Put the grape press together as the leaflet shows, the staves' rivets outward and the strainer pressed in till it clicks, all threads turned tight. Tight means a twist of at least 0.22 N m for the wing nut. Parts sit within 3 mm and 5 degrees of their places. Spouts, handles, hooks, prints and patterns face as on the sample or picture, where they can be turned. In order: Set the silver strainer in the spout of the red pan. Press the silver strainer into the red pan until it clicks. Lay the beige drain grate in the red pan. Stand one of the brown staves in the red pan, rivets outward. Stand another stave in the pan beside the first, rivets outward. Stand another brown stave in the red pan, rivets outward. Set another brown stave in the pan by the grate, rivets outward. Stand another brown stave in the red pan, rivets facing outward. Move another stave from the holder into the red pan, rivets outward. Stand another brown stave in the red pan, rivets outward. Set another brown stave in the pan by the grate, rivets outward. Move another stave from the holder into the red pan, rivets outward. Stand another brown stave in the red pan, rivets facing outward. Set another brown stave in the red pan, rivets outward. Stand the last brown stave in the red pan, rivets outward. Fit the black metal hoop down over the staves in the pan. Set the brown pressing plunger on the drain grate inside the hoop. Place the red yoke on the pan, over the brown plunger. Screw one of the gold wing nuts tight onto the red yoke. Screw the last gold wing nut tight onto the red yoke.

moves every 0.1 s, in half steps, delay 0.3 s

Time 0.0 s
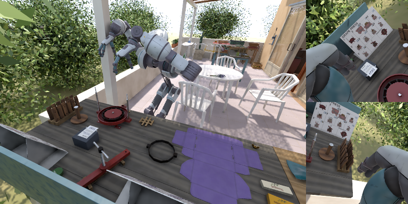C530 R392568599500600500430500428119t521486652i530630654m506630655e412514734 L448572495500600500570500572119t521514652i530370654m506370654e566569486

hold
B500501501
B501503503
B502507507
B502511510
B503515514
B504518517
B505521520
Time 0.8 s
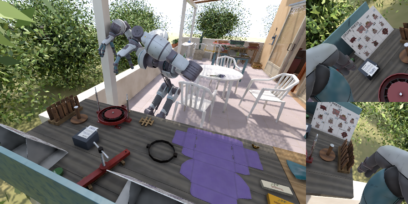C530 R393568597500600500431500428119t521486652i530630654m506630655e412514732 L450572494500600500569500572119t522514652i530370654m506370654e568569485

B505524523
B506527526
B506529529
B507532531
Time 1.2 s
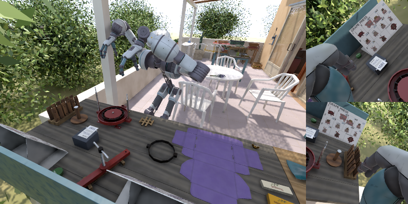C530 R400568584500600500434500425119t521486652i530630654m506630655e412514720 L462572484500600500565500576119t521514652i530370654m506370654e580569481

B507534533
B507536534
B507538536
B508539537
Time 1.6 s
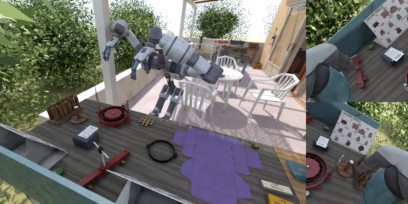C530 R414568563500600500441500419119t521486652i530630654m506630655e415514700 L484572469500600500559500581119t521514652i530370654m506370654e602569476

B508540538
B508540539
B508541539
B508541539
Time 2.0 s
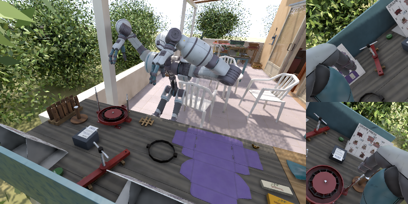C530 R433568539500600500450500414119t521486652i530630654m506630655e420514675 L513572452500600500550500587119t521514652i530370654m506370654e629569471

B508541539
B508540539
B508538537
B508537536
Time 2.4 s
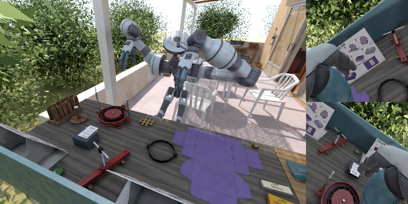C530 R454569517499600500458500409119t521486652i530630654m506630655e429514648 L542572438500600500541500591119t521514652i530370654m506370654e660569469

B507536534
B507534533
B507531530
B506529528
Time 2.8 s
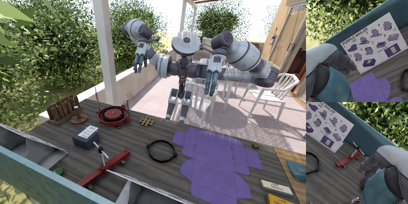C530 R484568493499600500470500405119t521486652i530630654m506630655e440514623 L580572426500600500530500596119t521514652i530370654m506370654e690569471

B505527525
B505524523
B505520520
B504517517
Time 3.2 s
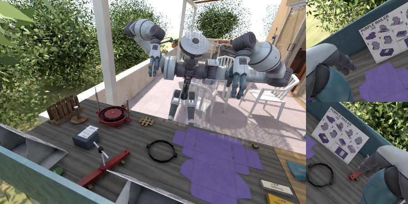C530 R504568480499600500478500402119t521486652i530630654m506630655e451514603 L606572421500600500522500598119t521514652i530370654m506370654e714569475

B503514513
B502510510
B501507507
hold
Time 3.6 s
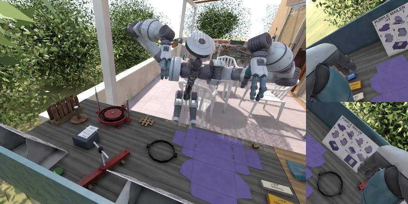C530 R523568469499600500485500401119t521486652i530630654m506630655e460514591 L628572418500600500515500599119t521514652i530370654m506370654e729569479

hold
hold
hold
hold
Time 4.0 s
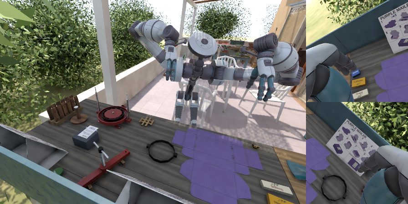C530 R528568467499600500487500401119t521486652i530630654m506630655e463514587 L635572417500600500513500599119t521514652i530370654m506370654e735569480

hold
hold
R500494500 L500494500e495504494
R499484502e499488502 L499484502e490510486
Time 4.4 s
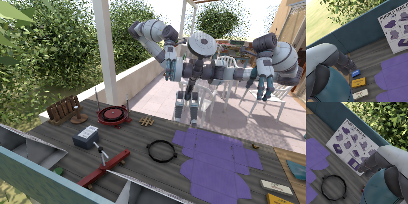C530 R528568467500600500487500401119t521486652i530630654m506630655e463514587 L634572417500600500513500599119t521514652i530370654m506370654e735569480

R499472502e499476502 L499472502e485506483
R501462503e501464503 L499460502e484496484
R502450501e504456505 L499450502e481486485
R501444503e504456505 L501444503498500499500e480482486
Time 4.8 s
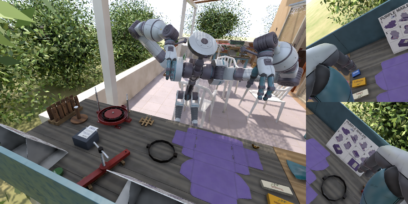C530 R528567467500600500487500401119t521486652i530630654m506630655e463513587 L635571417500600500513500599119t521514652i530370654m506370654e734570479

R499450502497500501500e504456505 L502450501e485478490
R500452500e503454507 L500452500e487472494
R500454500e504452505 L500454500e489468498
R500454500e505452503 L499452502500500500500e491466499
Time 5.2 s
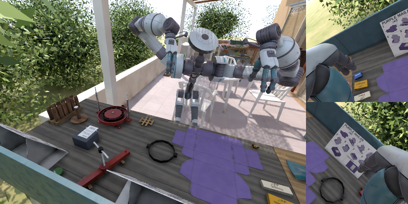C530 R528557468499600500487500401119t521486652i530630654m506630655e464505588 L635560418500600499513501599119t521514652i530370654m506370654e730568476

R501458503e504452505 L499458502e493468500
R501456503e504450505 L499456502e492466502
R501450503e505448506 L502450501e492464502
R500454500e505448506 L502452501e492464504
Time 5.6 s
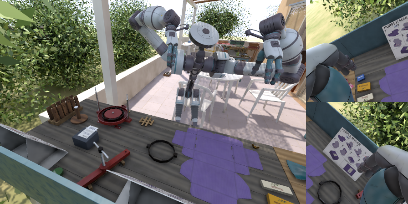C530 R528547468499600499487498401119t521486652i530630654m506630655e464495589 L635550418500600499513501599119t521514652i530370654m506370654e728561475

R500458500e505448506 L502458501e494466505
R500456500e507448507 L499456502e493464507
R500456500e507448507 L499456502497500501500e493464507
R499460502e507448507 L499460502e492468509
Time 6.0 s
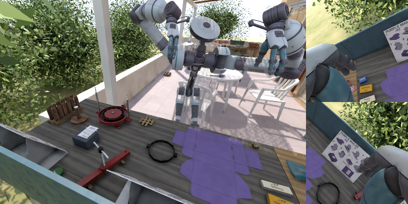C530 R528538468499600499487498401119t521486652i530630654m506630655e465484591 L635541418500600499513501599119t521514652i530370654m506370654e726554475

R499462502e507448507 L500462500500500500500e490470510
R500464500e508446506 L499464497e488470511
R501470496e509446501 L501474496e488474514
R500482493e511448498 L499486494503500499500e490482518
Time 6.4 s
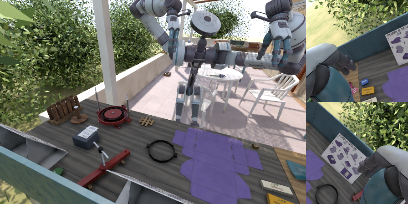C530 R528528468499600499487499401119t521486652i530630654m506630655e467473592 L635531419500600498513502599119t521514652i530370654m506370654e724547477

R498496492503500499500e506468492 L500502493e487500508
R499506494e501490491 L500512493e489514498
R498510496e497506493 L499514494501500498500
hold
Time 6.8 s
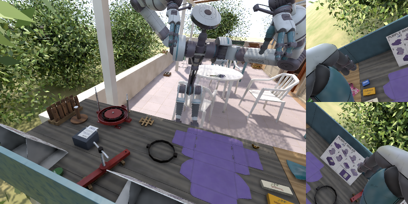C530 R528521468499600499487499401119t521486652i530630654m506630655e469462592 L635525418500600498513502599119t521514652i530370654m506370654e722541480

R501490503
hold
Rm500499500
Ri498500500m500485501
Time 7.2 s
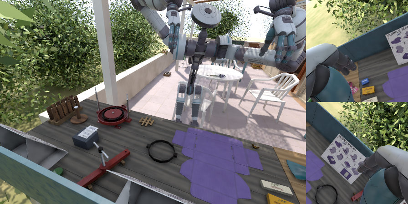C530 R528523466500600500487500401119t521486652i530630654m506630655e469461591 L635527417500600500513500599119t521514652i530370654m506370654e720543479

Ri495500500m500447484
Ri493500499m502430455
Ri494500499m503444445
Rm502475459
